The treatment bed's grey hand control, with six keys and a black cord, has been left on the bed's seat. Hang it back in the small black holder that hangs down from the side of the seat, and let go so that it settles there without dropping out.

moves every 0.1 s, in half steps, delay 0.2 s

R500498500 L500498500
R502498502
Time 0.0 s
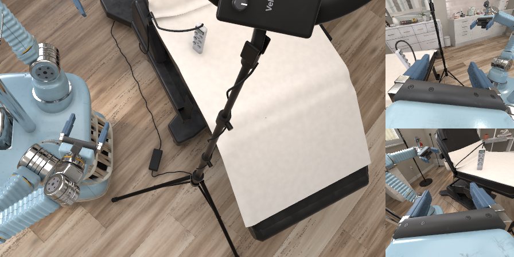C570 R454800362522521595597500478094e377825278 L452800461549512414415530456094e356799469

R508496506500502502500
R520494514498502504500
R533492523498504506500
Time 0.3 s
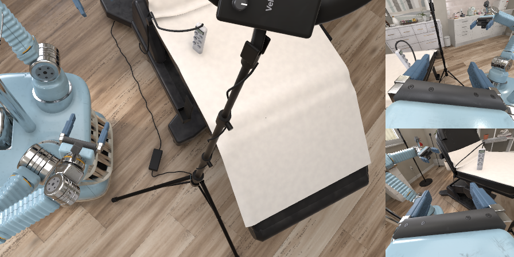C570 R455800362522521595597500478094e377824278 L452800461549513414415530456094e356799469

R547492535498506508500
R559492545496510512500e541450531
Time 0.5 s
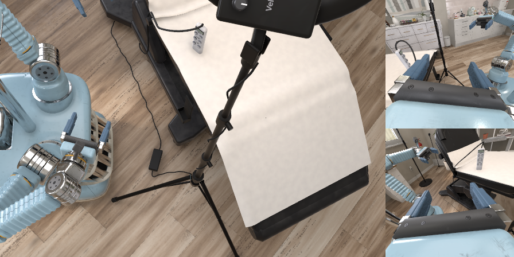C570 R458800365523523595597503476094e379821280 L452800461549513414415530456094e356799469

R573494556494512512500e551442541
R584498564494514514500e557436553
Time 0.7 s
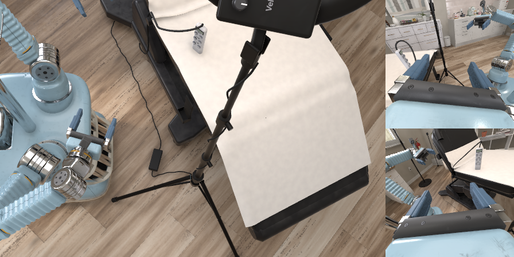C570 R462799368524524594597505474094e383816283 L452800461549513414416530456094e356799469

R590504574492516514500e560432566
R596510582490518512500e564434578
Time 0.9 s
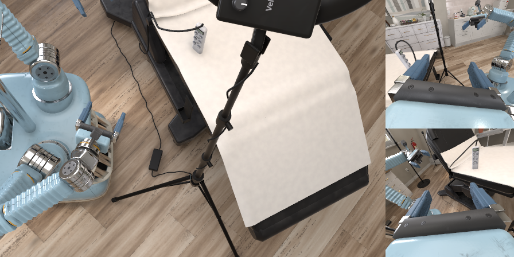C570 R470799374527527592595509470094e389809288 L452800461549513414416530456094e356799469

R600516591490520510500e566436588
R600524597490520510500e566442598
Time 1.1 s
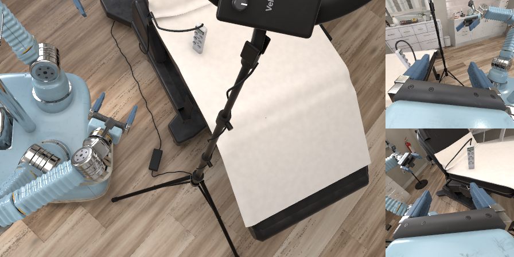C570 R480800382530532590593513465094e396802296 L452800461550513414416530456094e356799469

R598532598488520508500e565450606
R592540598486520504500
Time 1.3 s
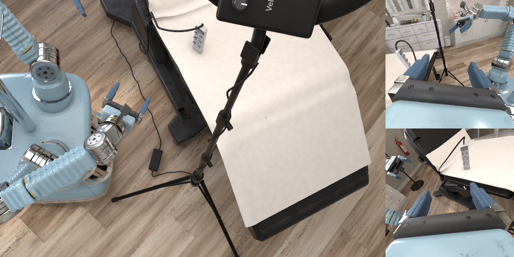C570 R490802391534537586590514458094e403796306 L452800461550513414416530456094e356798469

R586544598486520500500
R580548594486520500500
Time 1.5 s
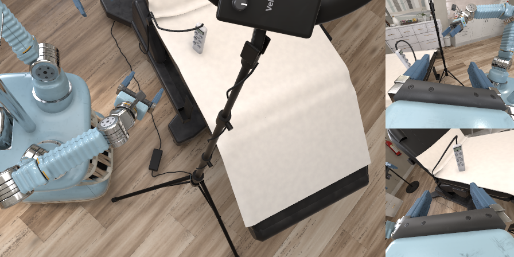C570 R502807404540543581586514450094e410791318 L452800461550513414416530456094e356799469

R570548590486518498500
R560546584488516496500e535494605
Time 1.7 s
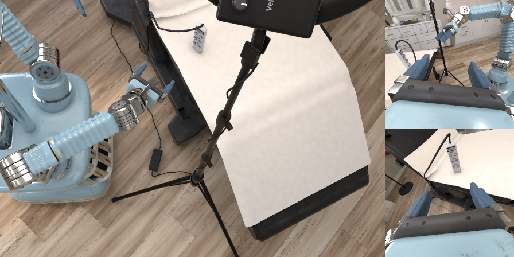C570 R510812414545548576582512444094e415789329 L452800461550513414416530456094e356799469

R548544573490514494500e528500597
R538540565490512494500
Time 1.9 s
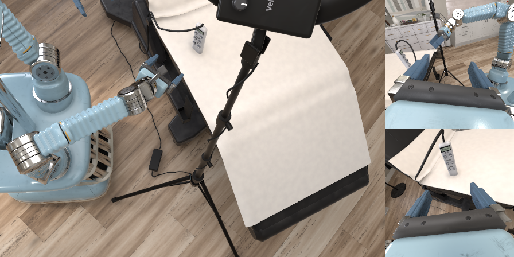C570 R515816421548550572580509441094e419789340 L452800461550513414416530456094e356799469

R531534551492510494500
R523524541494506494500
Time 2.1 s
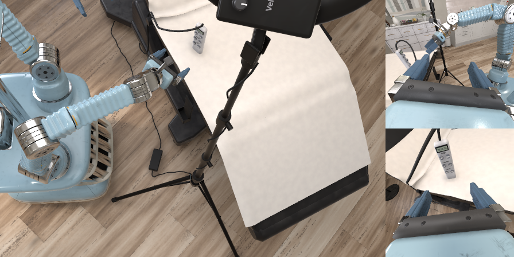C570 R521822430553552567577504436094e422789349 L452800461549513414415530456094e356799469

R513516526496504496500
R506508514
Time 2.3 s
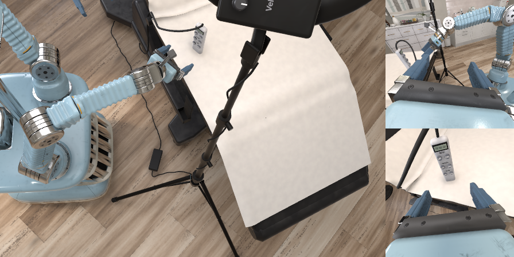C570 R523825434555553565576502434094e423790354 L452800462549512414415530456094e356799469

hold
R500498498
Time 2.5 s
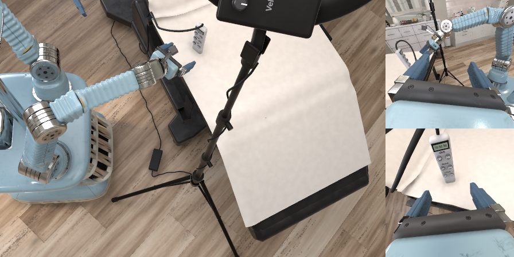C570 R525826436556553563575500434094e424790357 L452800461549512414415530456094e356799469

hold
hold
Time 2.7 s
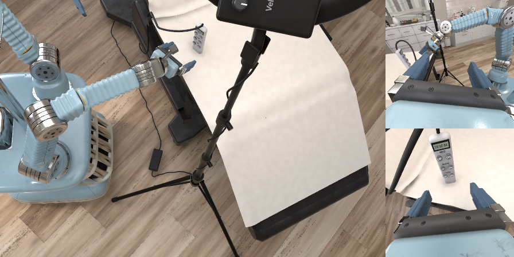C570 R525826436556553563575500434094e424790357 L452800461549512414415530456094e356799469

hold
hold
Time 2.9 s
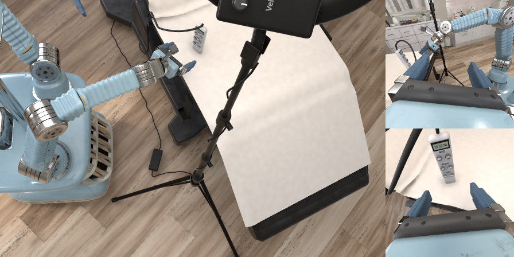C570 R525826436556553563575500434094e424790357 L452800461549512414415530456094e356799469

R498496498
R496494496
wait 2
R498496498
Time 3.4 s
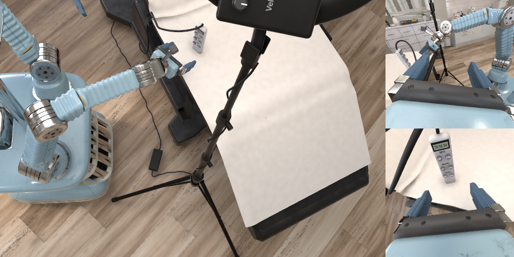C570 R524826436556553563575500434094e424790357 L452800461549512414415530456094e356799469

hold
R498496498500500500472
R508500508
R521504525
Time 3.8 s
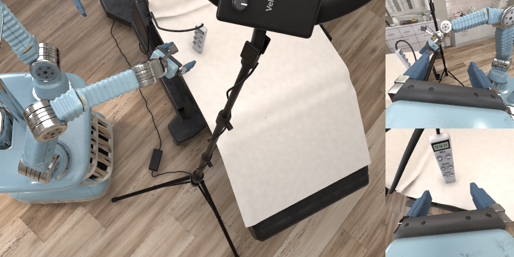C570 R524826436556553563575500434093e424790357 L452800461549512414415530456094e356799469

R535508541500500498500
R543508549
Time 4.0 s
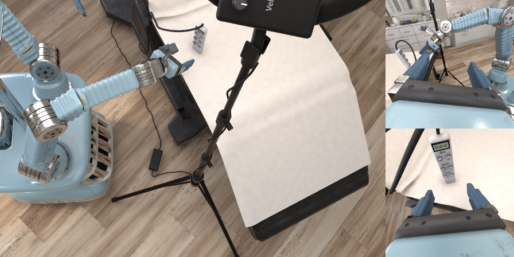C570 R526827437556553563575500434066e426791359 L452800461549512414415530456094e356799469

R545506551
R543502549
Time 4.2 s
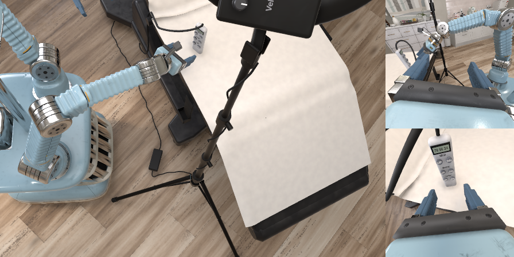C570 R530828442556553563575500434066e430794365 L452800462549512414415530456094e356799469

R537498541
R529498533
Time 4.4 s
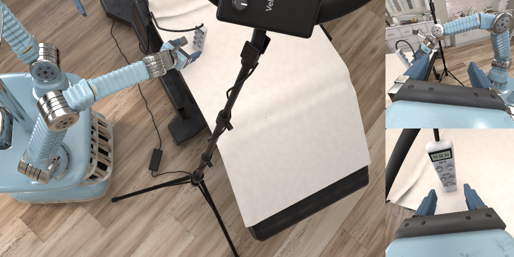C570 R536829449556553563575500434066e434797370 L452800461549512414415530456094e356799469

R517496520
R506496508
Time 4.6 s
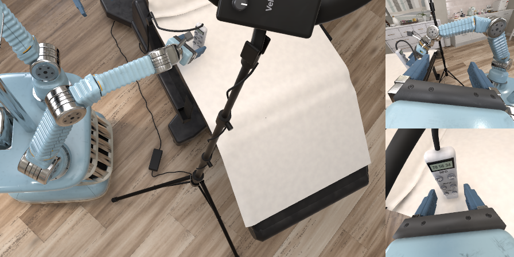C570 R539829453556553563575500434066e437800374 L452800461549512414415530456094e356799469

hold
hold
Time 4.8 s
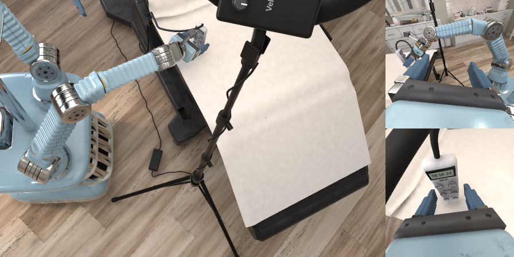C570 R540829454556553563575500434066e438801375 L452800461549512414415530456094e356799469

hold
R498496498500500500460
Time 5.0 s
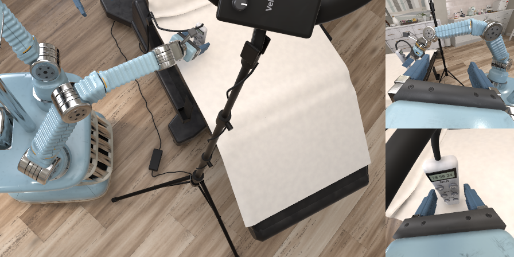C570 R540829454556553563575500434066e438801375 L452800461549512414415530456094e356799469

R498496498500500500460
R498496498500500500460
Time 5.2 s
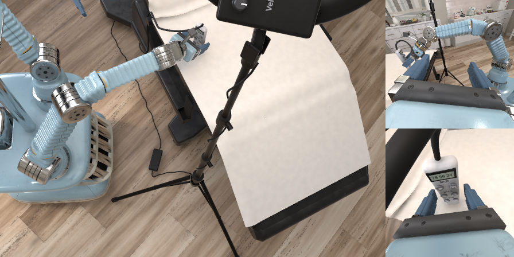C570 R540829454556553563575500434059e438801375 L452800461549512414415530456094e356799469

R500496498500500500460
R500496498500500500490
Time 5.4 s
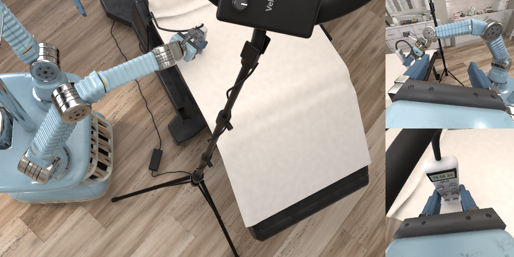C570 R540829454556553563575500434046e438801375 L452800461549512414415530456094e356799469

R498496498500500500490
R496492498500500498490
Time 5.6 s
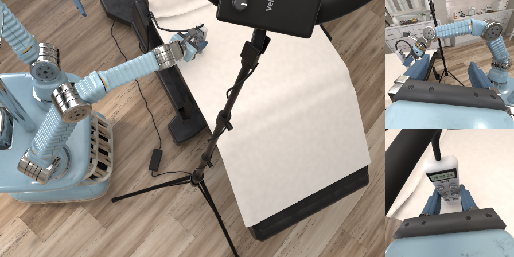C570 R540829454556553563575500434045e438801375 L452800461549512414415530456094e356799469

R492476500498500490500
R484460502495502480500
R476456505491502470500
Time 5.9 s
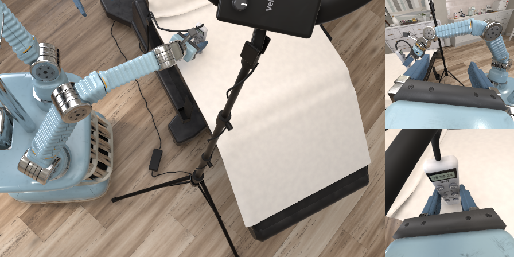C570 R540828454558552563575498434045e437801375 L452800461549512414415530456094e356799469

R472462505487502466500
R472472505485502466500
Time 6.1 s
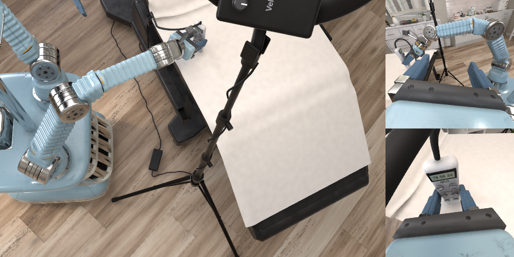C570 R537824455563548561574488433045e433799376 L452800461549512414415530456094e356799469

R474480503487502470500
R484488504493502480500
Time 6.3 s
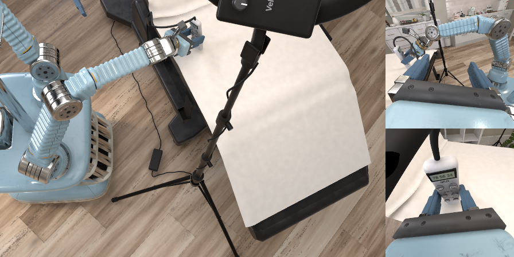C570 R535821455569543558571476434045e428797377 L452800461549512414415530456094e356799469

hold
R498496498
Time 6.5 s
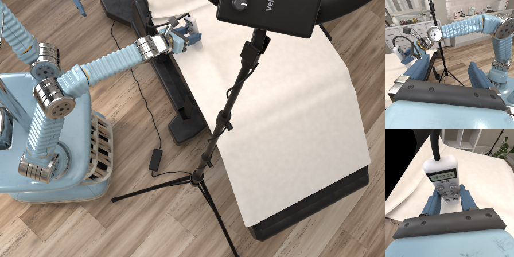C570 R533820455572540556569469434045e424796377 L452800461549512414415530456094e356799469

hold
hold
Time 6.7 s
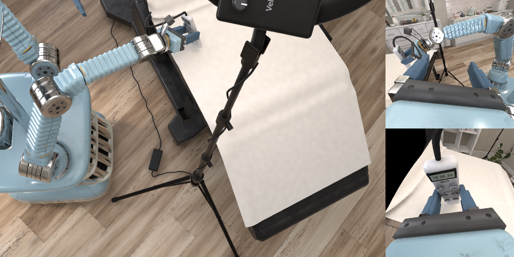C570 R533820456573539556568467434045e424796378 L452800461549512414415530456094e356799469

hold
hold
R496496496
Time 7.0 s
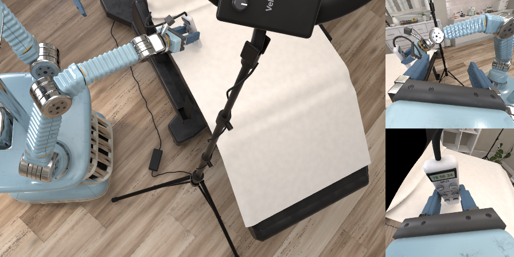C570 R533820456573539556568468434045e424796377 L452800461549512414415530456094e356799469

R488494484502502506500
R477490467502506512500
R461486447504510518500
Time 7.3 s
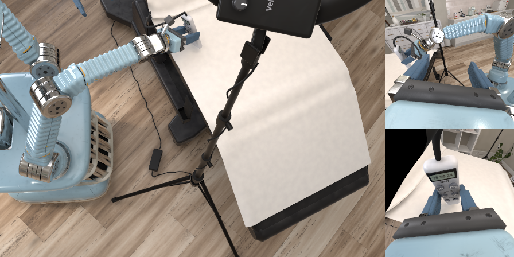C570 R532820455573540556568469434045e423796377 L452800462549512414415530456094e356799469

R452486431503512522500
R444492415505514524500
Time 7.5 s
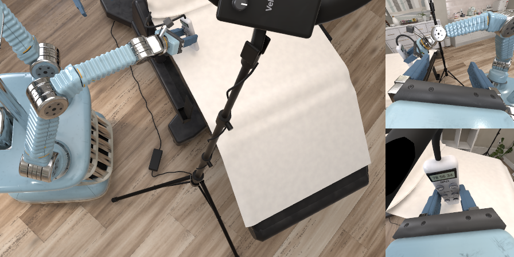C570 R528819448572545554568475431045e419794375 L452800462549512414415530456094e356799469

R440500402507516522500
R443516397508516516500e434478438
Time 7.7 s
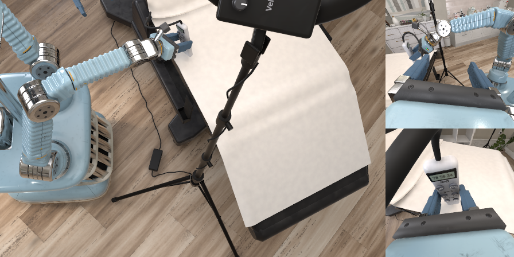C570 R524818442570549552567480428045e414791370 L452800461549512414415530456094e356799469

R451534399508516512500e435486450
R474562415508516508500e457492467
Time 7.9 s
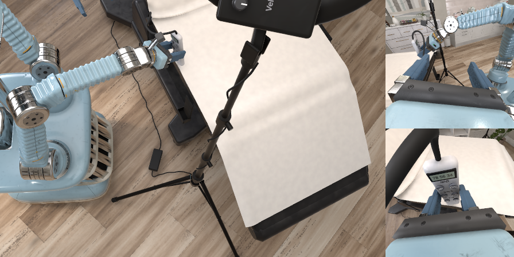C570 R518820431570551549563486424045e407788363 L452800461549512414415530456094e356799469

R498584432506514506500
R517600450506512504500
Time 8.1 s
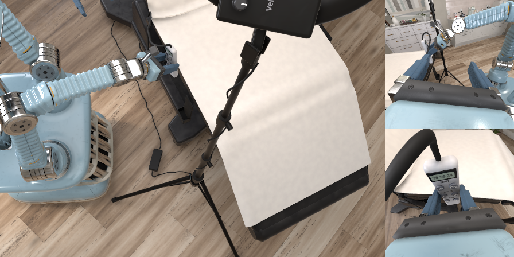C570 R514828421572552546558491419045e402788359 L452800461549512414415530456094e356799469

R527604465506512504500
R531606473506510504500
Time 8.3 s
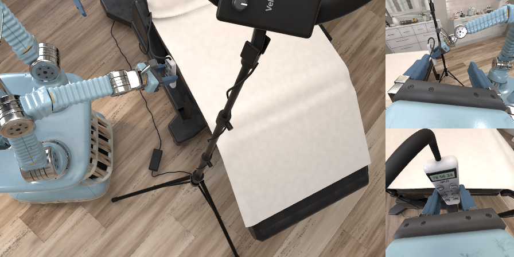C570 R516836418573553545556493417045e404787357 L452800461549512414415530456094e356799469

R533606475504510502500
R531602475504510502500
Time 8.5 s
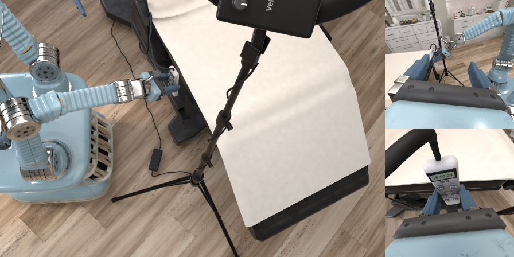C570 R520847415574553542553495415045e410788356 L452800462549512414415530456094e356799469

R529596477506508502500
R524582481506506502500
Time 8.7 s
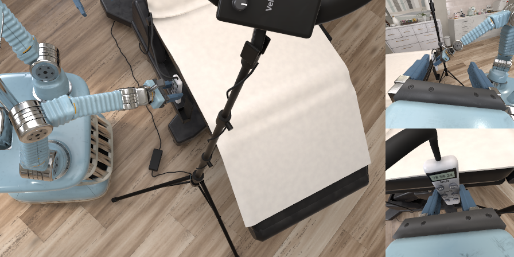C570 R524861412575553539549496413045e419789354 L452800462549512414415530456094e356799469

R520568483506506502500
R514552488
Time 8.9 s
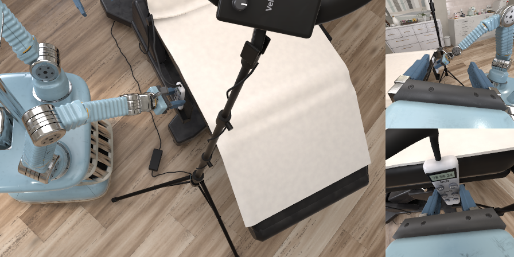C570 R526868411576553539547498412045e427791351 L452800461549513414415530456094e356799469

R510538490502502500500
R506520494502502500500
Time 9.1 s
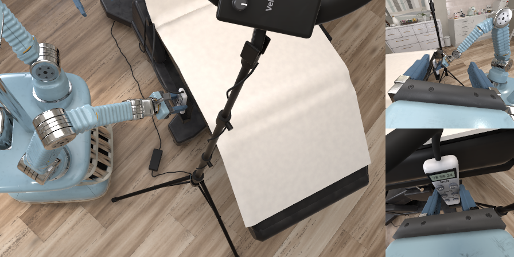C570 R528874410576553538545499411045e433793351 L452800461549512414415530456094e356799469

hold
hold
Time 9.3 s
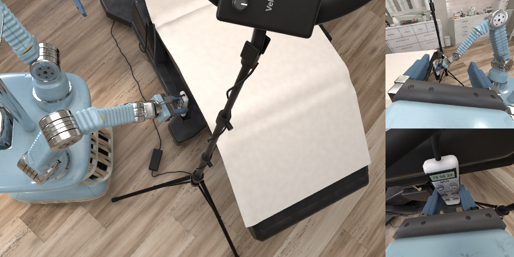C570 R529877409576553538545499411045e435794351 L452800461549512414415530456094e356799469

hold
hold
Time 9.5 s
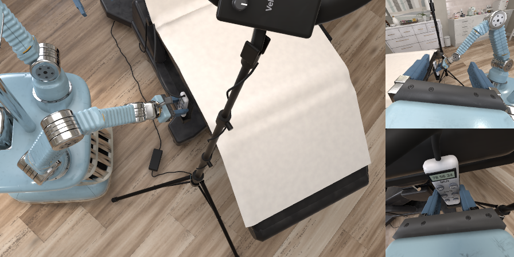C570 R529877409576553538545500411045e435794351 L452800461549512414415530456094e356799469

hold
R500494498
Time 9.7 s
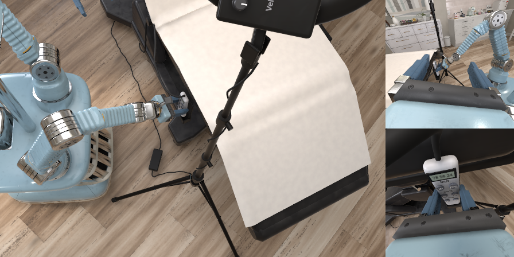C570 R529877409576553538545500411045e435794351 L452800461549512414415530456094e356799469

hold
hold
hold
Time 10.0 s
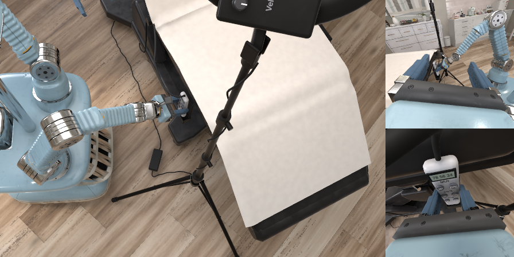C570 R529877409576553538545500411045e435794351 L452800461549512414415530456094e356799469

R506508502
R512522506
R514532506e540520499
